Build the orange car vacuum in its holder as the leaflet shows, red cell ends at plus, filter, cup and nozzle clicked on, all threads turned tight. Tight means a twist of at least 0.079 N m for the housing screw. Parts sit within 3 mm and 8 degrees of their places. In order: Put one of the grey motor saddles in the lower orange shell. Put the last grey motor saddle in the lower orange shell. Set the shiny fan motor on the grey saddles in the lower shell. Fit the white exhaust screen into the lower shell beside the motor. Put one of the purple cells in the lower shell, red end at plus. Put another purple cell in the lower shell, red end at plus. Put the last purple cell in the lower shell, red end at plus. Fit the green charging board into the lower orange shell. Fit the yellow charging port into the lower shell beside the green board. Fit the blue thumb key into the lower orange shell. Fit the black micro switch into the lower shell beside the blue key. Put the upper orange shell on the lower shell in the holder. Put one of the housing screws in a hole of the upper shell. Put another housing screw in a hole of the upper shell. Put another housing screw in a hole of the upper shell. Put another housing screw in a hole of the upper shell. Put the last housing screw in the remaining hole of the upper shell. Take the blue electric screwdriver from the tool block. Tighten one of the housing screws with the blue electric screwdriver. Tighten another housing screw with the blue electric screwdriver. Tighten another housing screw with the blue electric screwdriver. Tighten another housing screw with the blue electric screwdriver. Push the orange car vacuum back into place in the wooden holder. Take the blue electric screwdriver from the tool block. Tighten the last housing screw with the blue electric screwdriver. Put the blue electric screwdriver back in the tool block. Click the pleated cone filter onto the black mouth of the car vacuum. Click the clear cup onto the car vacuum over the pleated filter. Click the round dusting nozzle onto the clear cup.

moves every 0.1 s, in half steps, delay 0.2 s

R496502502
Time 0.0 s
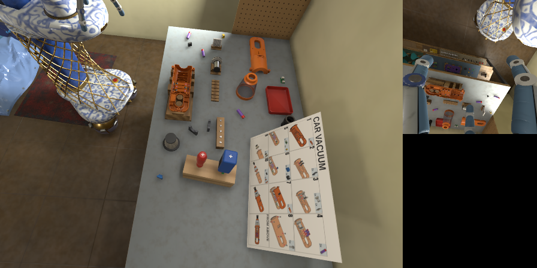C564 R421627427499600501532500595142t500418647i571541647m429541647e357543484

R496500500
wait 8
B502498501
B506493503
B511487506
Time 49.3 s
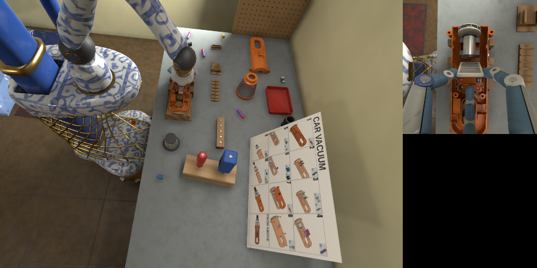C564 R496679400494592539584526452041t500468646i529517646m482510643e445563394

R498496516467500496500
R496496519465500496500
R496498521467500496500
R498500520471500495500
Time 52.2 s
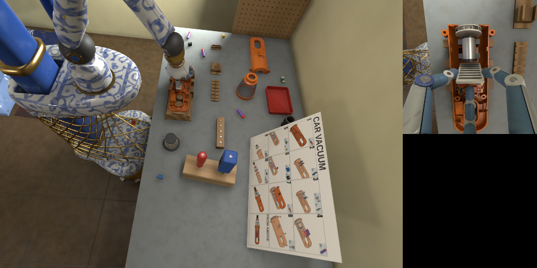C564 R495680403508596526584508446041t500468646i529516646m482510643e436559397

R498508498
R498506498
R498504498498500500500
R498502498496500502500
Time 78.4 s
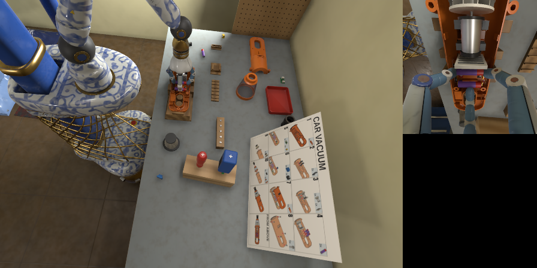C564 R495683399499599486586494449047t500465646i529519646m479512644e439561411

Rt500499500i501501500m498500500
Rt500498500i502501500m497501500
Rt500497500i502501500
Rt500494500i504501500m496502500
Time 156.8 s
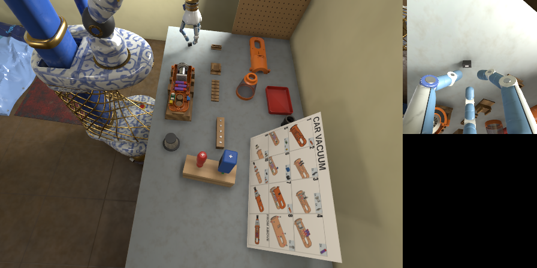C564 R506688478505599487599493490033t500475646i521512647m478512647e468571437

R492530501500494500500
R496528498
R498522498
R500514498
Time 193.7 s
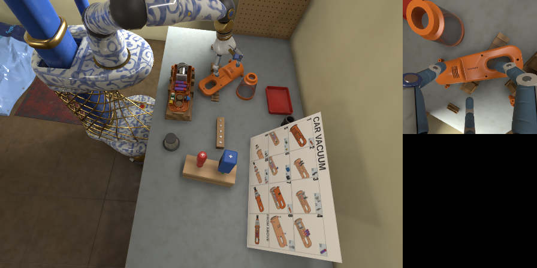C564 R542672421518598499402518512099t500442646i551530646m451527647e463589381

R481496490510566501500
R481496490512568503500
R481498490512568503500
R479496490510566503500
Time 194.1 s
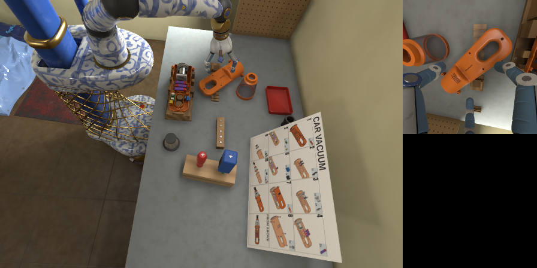C564 R538670419517599499421514560100t500442646i551529646m450529647e459583383

R481496490510566503500
R481496490510568501500e484478516
R481496490508568501500e484480516
R479496492508566503500
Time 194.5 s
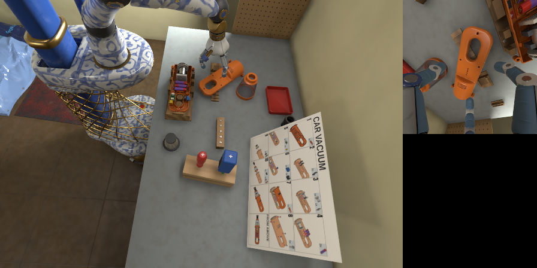C564 R534670417514599499461506592100t500442646i551529646m450529647e455577387

R481498492510566503500
R481498492510566501500
R481498492508568503500
R481496492508568503500
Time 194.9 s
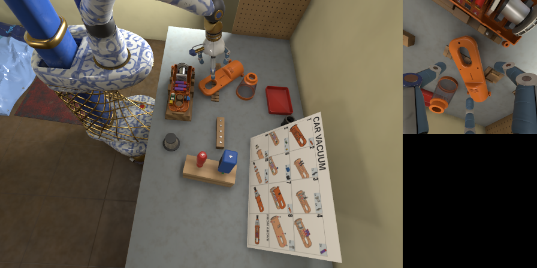C564 R529669415513599499511499599100t500442646i551529646m450529647e451572391

R481496492508566501500
R481496490508566501500
R481498490508568503500e488486517
R481498492506566503500e490488517
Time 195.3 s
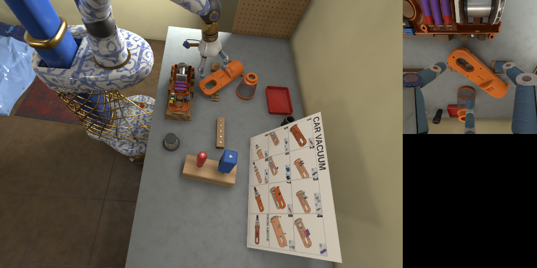C564 R525669413511599500559494581100t500442646i551529646m450529647e448568397

R481498492506566503500
R481496492506566501500
R481498492506568501500
R481498492506568503500
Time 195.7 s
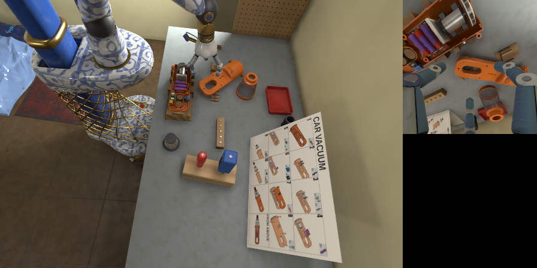C564 R521668411509600500591492541100t500442646i551529646m450529647e445564401

R481498492506566503500
R481496490504566502500
R481496492504568502500
R481498492504568502500
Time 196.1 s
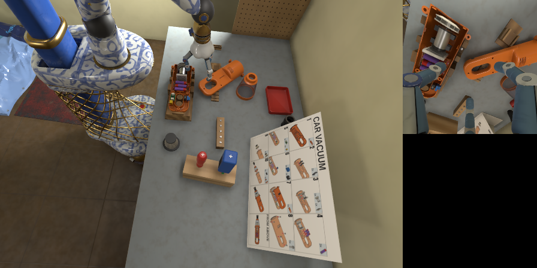C564 R517668409507600500599493490100t500442646i551529646m450529647e443562407

R481498492504568504500
R481496492504566504500
R481498492504566502500e489494509
R481498492504568502500
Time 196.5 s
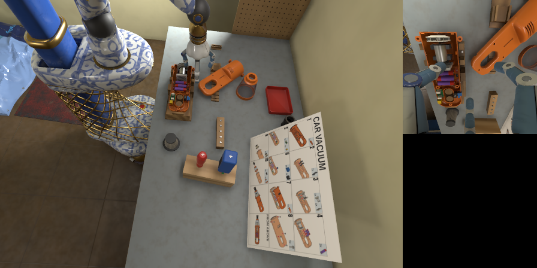C564 R512667408505600500581496441100t500442646i551529646m450529647e441560412

R481498492504568502500
R481496492502566504500
R481496492502566504500
R481498492502568502500
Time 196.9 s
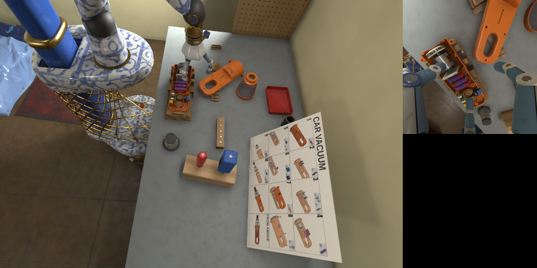C564 R508667406504600501541499409100t500442646i551529646m450529647e438558414

R481498492502568502500
R481498492500568504500
R481502492500568504500
R483508492500562502500
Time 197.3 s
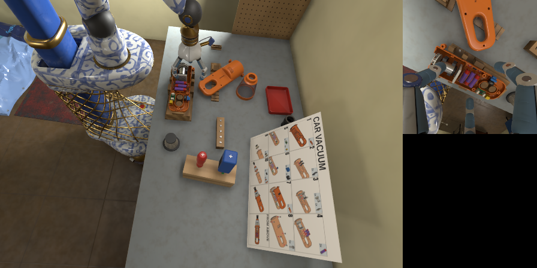C564 R504666404502600501491501400100t500442646i551529646m450529647e437557417

R487522495500542502500
R494530497500520502500
R498524498500508500500
R500512500
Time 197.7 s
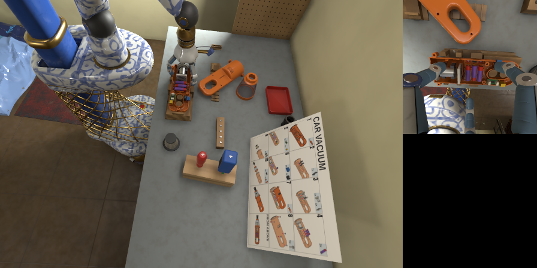C564 R500669403500600501449500414100t500442646i551529646m450529647e437557418

hold
hold
R500500500
hold
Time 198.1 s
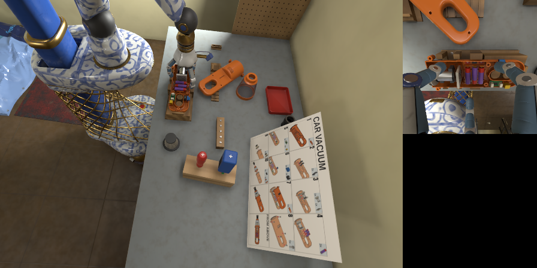C564 R500672402500600501446500416100t500442646i551529646m450529647e438558417

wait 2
R508500503500488502500t500494500i504503500m495503500
R517500508502474502500t500489500i509505500m490506500
R530502515502458502500t500485500i513507500m487508500e520510478
R540502520502444504500e531516470
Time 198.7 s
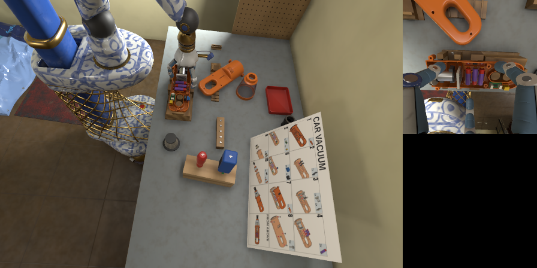C564 R501672403499600501452500412105t500440646i552530646m448530647e439558416

R545504521504436504500t500494500e537520470
R547504523504434504500e537522472
R547502523504434502500
R545504521506436501500
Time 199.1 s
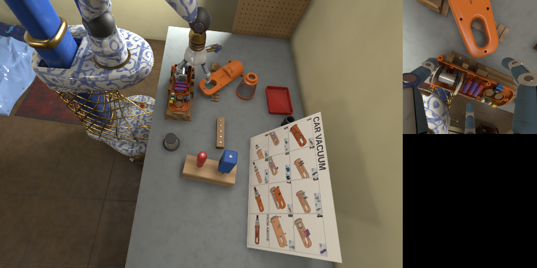C564 R510673407496600503493502400130t500427646i564536646m437537647e445561411

R545504521506436501500
R547504521506436501500
R547502523508434501500
R545502523508434501500e541536473
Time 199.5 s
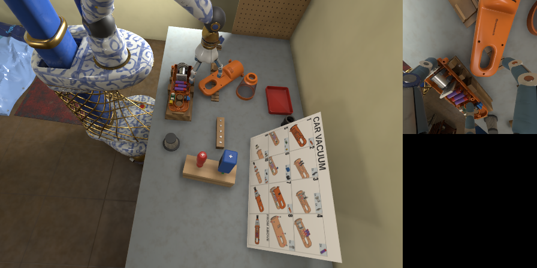C564 R520674412493600504541507409131t500426646i564536646m437537647e454567405

R545504521508436501500e541538473
R547504521510436499500e542540479
R547504523510436499500e541542485
R545504523510436499500e543544489
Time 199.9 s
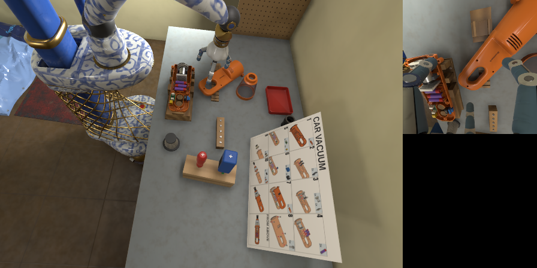C564 R529674417488599506579513440131t500426646i564536646m437537647e463575400

R545504523510436499500e543546491
R545504523510436499500
R543512521512438499500
R539520522512442499500
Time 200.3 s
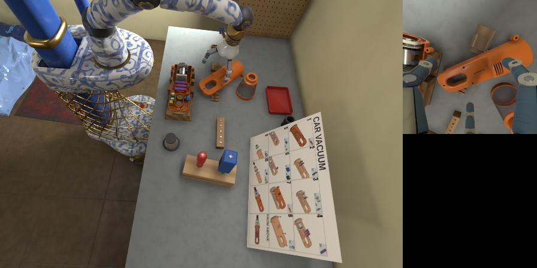C564 R539675422485599508598516486131t500426646i564536646m437537647e473584397

R522530516508462499500
R505536509502482498500
R498526504500494498500
R498512502
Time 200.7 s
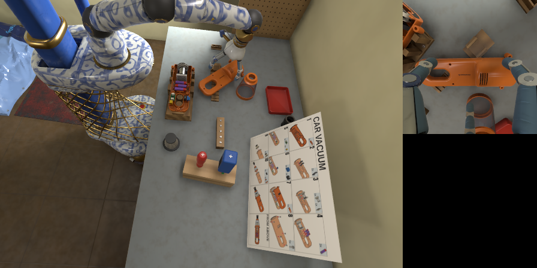C564 R546681426482598509596515522131t500426646i564536646m437537647e481595398

hold
hold
hold
R498508498502500502500
R494518497
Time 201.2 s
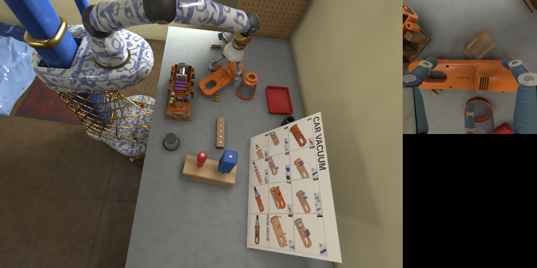C564 R545683427483598509596515524131t500426646i564536646m437537647e482596398

R492530497502502502500
R488540499502502502500
R490538501
R494528501502500500500e503516488
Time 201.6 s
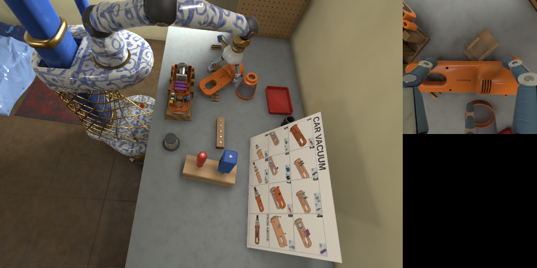C564 R544687426482598510596515523131t500426646i564536646m437537647e483597397

R496520502
R498512500
R498504500
hold
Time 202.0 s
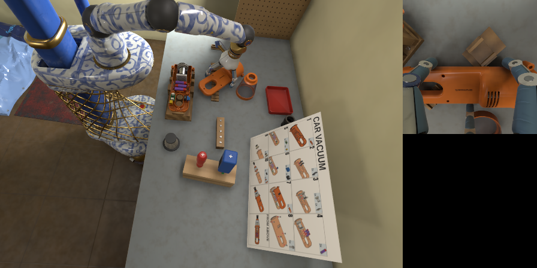C564 R543694427481598512596516524131t500426646i564536646m437537647e483600395

hold
Rt500504500i497499500m502498500
Rt500510500i492496500m507495500
Rt500513500i489494500m510493500
Ri489494500m511493500
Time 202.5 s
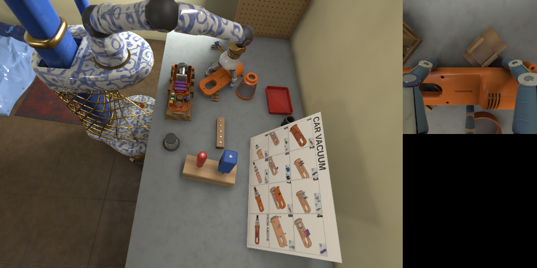C564 R543694427482598511596515523130t500427646i563536646m436537647e483600395

Rt500506500i495497500m505497500
Rt500493501m502499501
Rt500502502i488494501m514492502
Rt500512501i476488499m526485500
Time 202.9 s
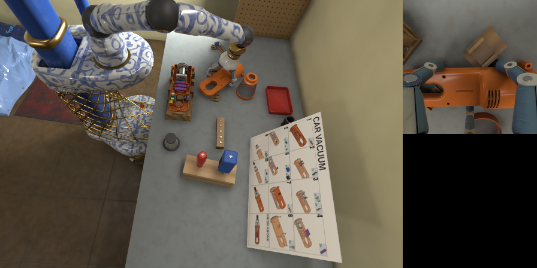C564 R543695427482598511596515523110t500438646i553530646m443533646e483600395

Rt500522500i469483496m534481497
Ri472488496m534481496
Rt500521498i472494495m540477493
Rt500516498i476502496m535479495
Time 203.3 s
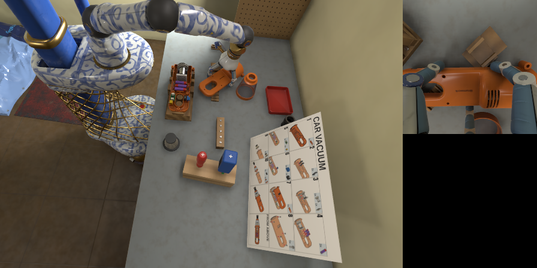C564 R543694427482598512596515523099t500441648i546520647m444532647e483600395

Rt500509499i482507498m528482498
R500496500t500501499i487512499m522484499
R500492500t500497500i492511500m518486500
R500486500t499495500i497510500m516489501
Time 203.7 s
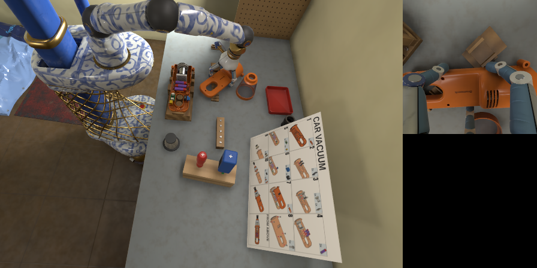C564 R543694427482598512596515523093t500447647i543517646m443533646e483600395

R500482500t499494500i501509500m515492501
R500478500i501505500m514495501
R500478500t500498500i501504500m513495501
R500480500t500498500i500503500m511495501
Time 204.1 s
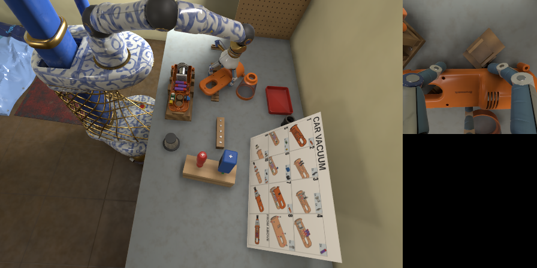C564 R543692427482598512596515523100t500441647i543522646m441532646e483599395

R500482500i500504500m509495501
R500488500t500498500m508495501
Rt500502500i496502500m511493501
R500498500t500506500i491499500m515490501
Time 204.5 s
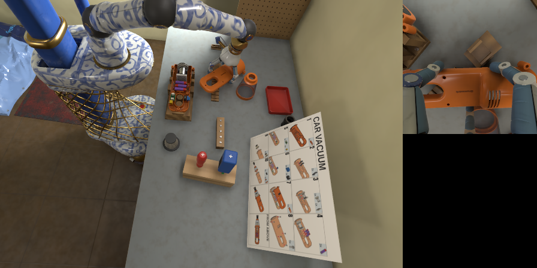C564 R543688427482598512596515523104t500438647i547523646m443533646e482597395

Rt500512500i485495499m521487500
Rt500514500i481493498m525484499
Rt500511500i483495498m525485499
Rt500505500i488501499m521488500
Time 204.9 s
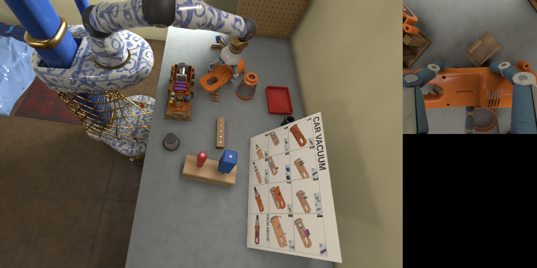C564 R543687427481598512596516523101t500440647i546522647m443532646e481597395

Rt500500501i492505500m518491501
Rt500497500i496508501m502500501
Rt500496499i495509501
Rt500496498i494509500
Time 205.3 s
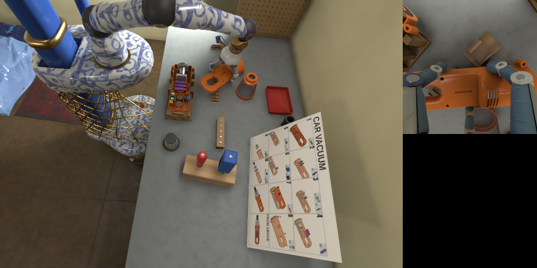C564 R543687427481598512596516523097t500443647i544518646m443532646e481597395

Rt500498498i492508499
Rt500501498i491505498
Rt500504500i491501498m505498501
hold
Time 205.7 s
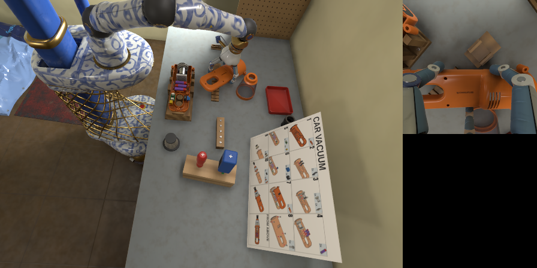C564 R543687427481598512596516523104t500439646i542527647m439534646e481597395

hold
hold
hold
R498484500
